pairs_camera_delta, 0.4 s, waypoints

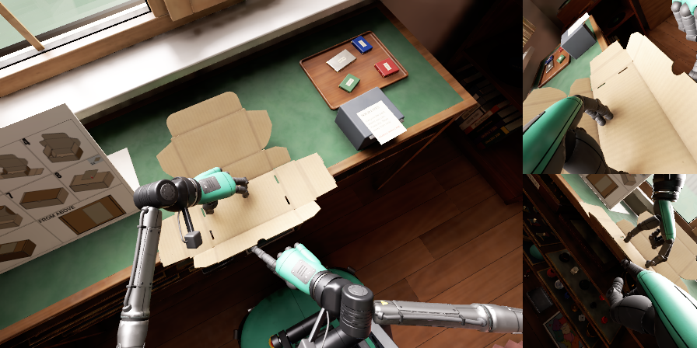R 57 223 664, -5 28 96, -77 -63 15, 0, tips 32 83 87, 28 143 98, 5 40 64, -10 37 59, -21 38 54. L -84 68 707, 5 35 93, -85 50 -15, 76, tips 14 0 124, 23 -92 125, 6 -90 125, -10 -42 57, -22 -41 52. Base. Camera 1476, -5 -36 -93

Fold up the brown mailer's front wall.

R: position x=-17 y=-38 z=-1 rotation rx=-2.0 ry=+2.0 rz=+0.2 index index_x=-8 index_y=+4 index_z=-5 middle middle_x=+0 middle_y=-1 middle_z=+0 ring ring_x=+0 ring_y=+0 ring_z=+0 little little_x=+0 little_y=+0 little_z=+0 | L: position x=+0 y=+7 z=+10 rotation rx=-0.7 ry=+0.1 rz=+0.2 grip=-2 thumb thumb_x=+1 thumb_y=-3 thumb_z=+0 index index_x=+1 index_y=+0 index_z=+0 middle middle_x=+0 middle_y=-2 middle_z=+0 ring ring_x=+0 ring_y=+2 ring_z=+5 little little_x=+1 little_y=+1 little_z=+4
